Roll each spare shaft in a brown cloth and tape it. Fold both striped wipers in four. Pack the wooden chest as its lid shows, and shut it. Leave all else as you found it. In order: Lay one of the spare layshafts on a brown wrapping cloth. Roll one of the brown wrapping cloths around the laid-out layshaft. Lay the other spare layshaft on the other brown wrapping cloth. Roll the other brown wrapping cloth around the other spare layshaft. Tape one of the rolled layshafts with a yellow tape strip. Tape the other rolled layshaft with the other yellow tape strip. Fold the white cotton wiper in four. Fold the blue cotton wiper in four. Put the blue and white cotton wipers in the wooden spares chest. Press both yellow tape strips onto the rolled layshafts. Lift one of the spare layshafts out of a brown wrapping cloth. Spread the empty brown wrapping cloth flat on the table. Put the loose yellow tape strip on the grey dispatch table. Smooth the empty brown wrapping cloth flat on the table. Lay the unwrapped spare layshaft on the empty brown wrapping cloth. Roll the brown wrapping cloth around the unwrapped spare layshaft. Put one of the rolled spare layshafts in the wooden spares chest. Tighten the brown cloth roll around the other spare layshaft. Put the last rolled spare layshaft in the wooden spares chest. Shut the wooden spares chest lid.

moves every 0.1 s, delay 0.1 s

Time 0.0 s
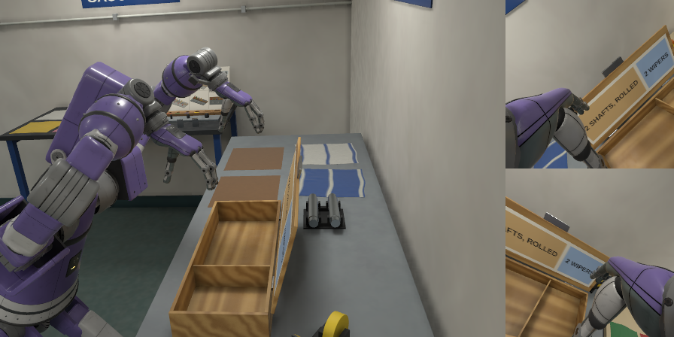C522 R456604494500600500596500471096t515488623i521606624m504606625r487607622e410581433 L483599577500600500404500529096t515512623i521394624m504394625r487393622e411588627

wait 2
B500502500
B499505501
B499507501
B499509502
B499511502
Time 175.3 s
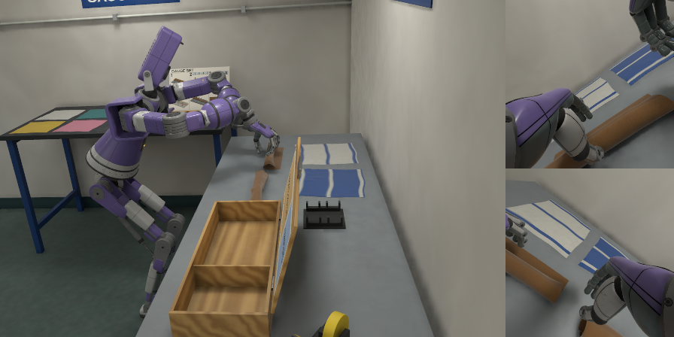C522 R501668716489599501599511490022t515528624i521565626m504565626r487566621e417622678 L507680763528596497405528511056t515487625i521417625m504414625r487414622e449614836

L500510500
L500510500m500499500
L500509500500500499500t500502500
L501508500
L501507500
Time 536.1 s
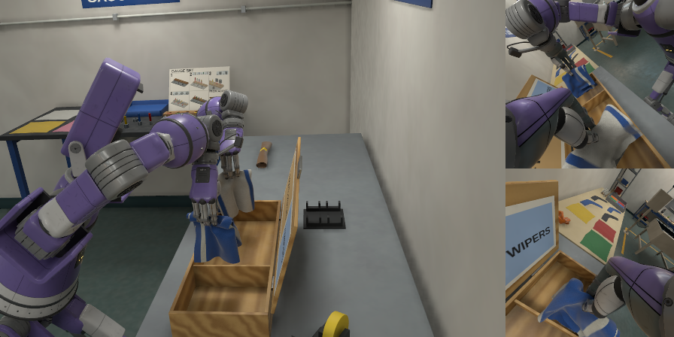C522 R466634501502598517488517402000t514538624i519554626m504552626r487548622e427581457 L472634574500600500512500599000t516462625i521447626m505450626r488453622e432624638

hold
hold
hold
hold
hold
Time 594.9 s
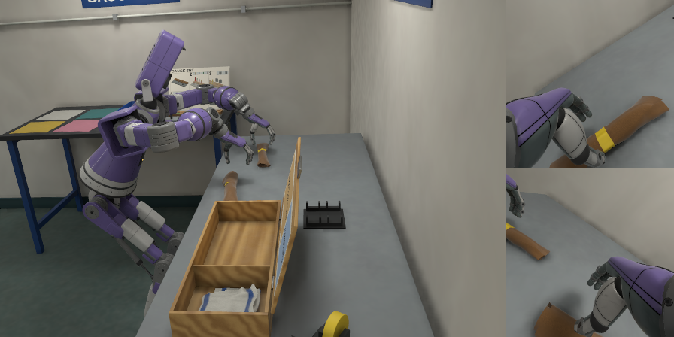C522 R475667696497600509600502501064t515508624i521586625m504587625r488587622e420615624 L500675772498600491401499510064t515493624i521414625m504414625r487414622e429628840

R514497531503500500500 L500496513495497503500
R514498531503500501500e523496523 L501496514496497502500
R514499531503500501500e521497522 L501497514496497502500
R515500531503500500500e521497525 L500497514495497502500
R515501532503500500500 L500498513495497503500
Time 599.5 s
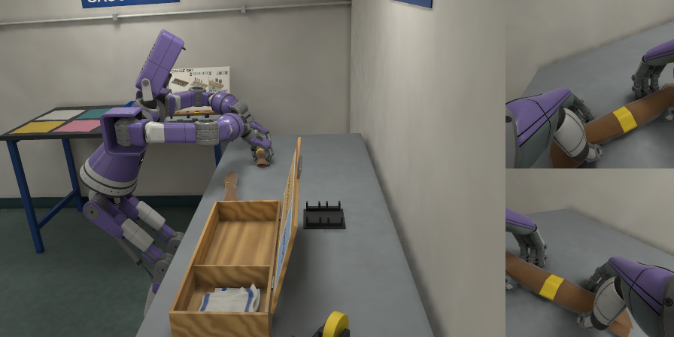C522 R499688752497597526600503500039t515517624i521576625m504565626r487562622e447629670 L499688785496596474400496500038t515484624i521424625m504438626r487440623e418633847

Rr500493499 Lm500507499r500508499
Rt500503500m500493499r500497499 Lt500497500m500507499r501503499
Rt501509499i500498500m500497498r500504499 Lm500507499
Rt502522497i499491499m501494497r501504499 Lm500508499
Rt503533492i499485497m501490495 Lt500495499m501503498r500497499
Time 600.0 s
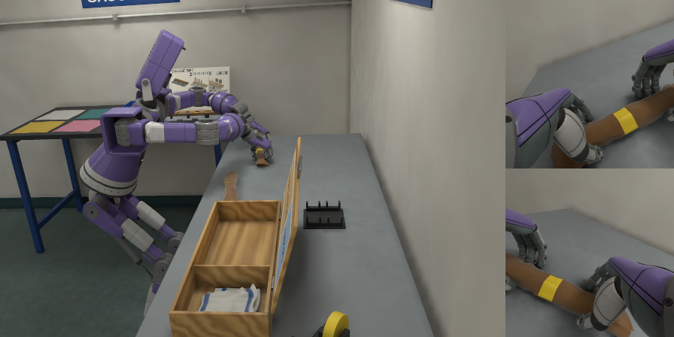C522 R499688752497597526600503501039t514515625i521575625m503563626r487561622e447629670 L499688785496597474400496500038t515486625i521424625m503442627r488443622e418633847

R500500500t504536490i499484497m501486495r501496499 Lt501484498i500506500m501506497
Ri500489497m501484494r500494498 Lt502472494i500513498m501510495
Rt504534489i500489497m501483494 Lt503464490i499517496m501513494r500501499
Rt504535489i500488497m501482494 Lt503464490i499514497m501515494r501504499
Lm501517493
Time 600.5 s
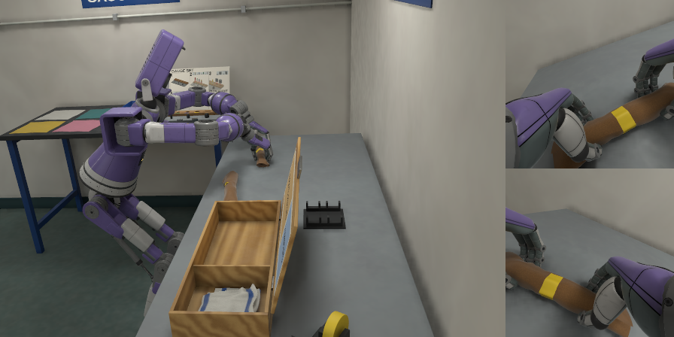C522 R499688752497597526600503501032t515519625i521567624m504565627r487564622e447629670 L498688785496597474400496500029t515481624i521434624m504440627r487440621e418632847

Rt503536489 Lt503465489i500510497
Ri500487496m500481493 L501500500500499500500t504464489i500511497m501518493
Rt503537488 Lm502519493r500505498
Lt504463489
Li500512496m502519492
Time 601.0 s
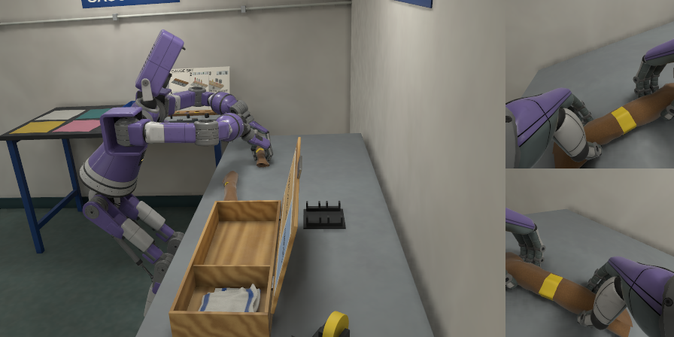C522 R499688752497597526600503501032t515519625i521567624m503565628r487563622e447629670 L499688785497597474400497500028t515482625i521435624m504441628r487441622e418632847

R500499500 L500500499t503462488m501520492
R500498500 L500498499500500500500
R500494500 L500495500
R500491500500500499500t504538488i499487496 L500492500500499499500t504461488i499513496
R500487500500500498500m502480492 L500488500500499498500m504521491
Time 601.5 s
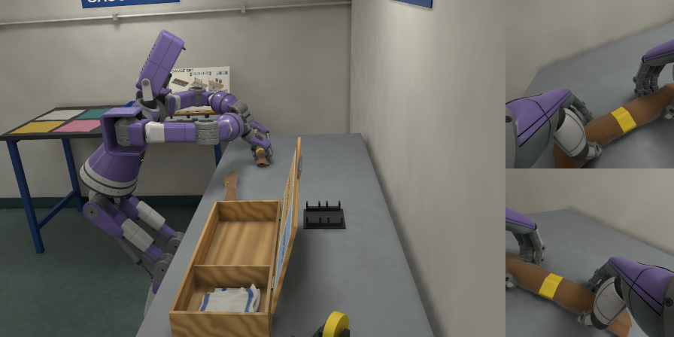C522 R499687752496597526600503501033t515519625i521567624m503565628r487563622e447629670 L499687785497597474400497500028t514481625i521435624m500441629r487441622e418632847

R499484500500501498500i499486496 L499485500
R499481500 L499483500500500499500t504461488i500514496m504522490
R499483500500500499500 L500485499500500499500t504461487
R500487500500500499500 L500488499i500515495
R499492501t504539488m501480492 L499492498500499499500
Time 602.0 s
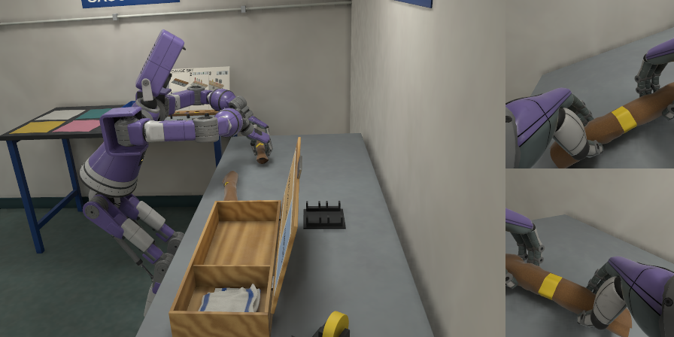C522 R499681752499597526600501501032t515518625i520566624m504565629r487563622e447626669 L499681786499597474400499500027t517480625i522434625m509440631r487441621e417631847

hold
Ri500486496
Rt504540487m501479491
Rt504541487i500486496
hold
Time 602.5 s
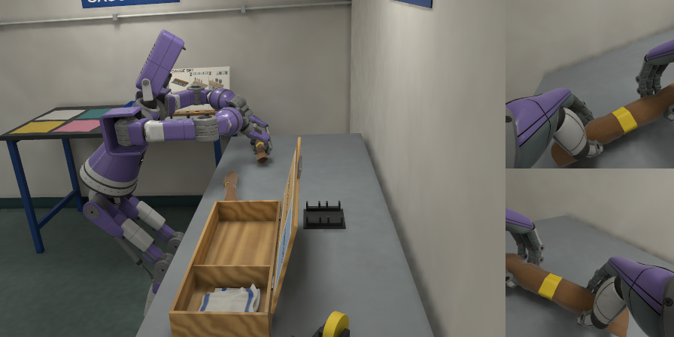C522 R499680752500597526600500500033t514518625i520566624m502564629r487563622e447625669 L499680786500597474400500499027t517480625i522434625m510440631r487442621e417631848

R499497501
Ri500485495m503478491
L499498499
R499496501 L499497499
R499493501500501499500t505542486 L499494499500501500500
